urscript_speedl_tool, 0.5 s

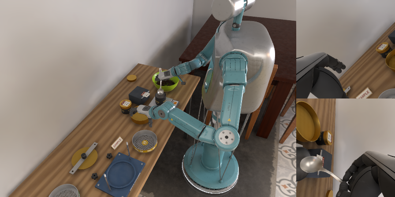R 32 881 1215, -28 75 60, -96 -17 -23, 0, tips 18 36 106, 19 54 108, 6 36 92. L -84 829 793, -25 95 16, 80 30 -52, 96, tips 15 12 123, 21 -106 124, 4 -106 125. Base. Camera 1076, -4 65 76, 100 6 0

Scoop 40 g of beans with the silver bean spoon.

speedl(in_tool([-0.008, 0.000, 0.005, 0.03, 0.11, 0.02]), a=5) # right
rq_move(254) # right
set_thumb([0.000, 0.000, 0.000]) # right
set_index([0.000, 0.000, 0.000]) # right
set_middle([0.000, 0.000, 0.000]) # right
speedl(in_tool([0.000, 0.000, 0.000, 0.00, 0.00, 0.00]), a=5) # left
rq_move(0) # left
set_thumb([0.000, 0.000, 0.000]) # left
set_index([0.000, 0.000, 0.000]) # left
set_middle([0.000, 0.000, 0.000]) # left
set_base([0.000, 0.000, 0.000])
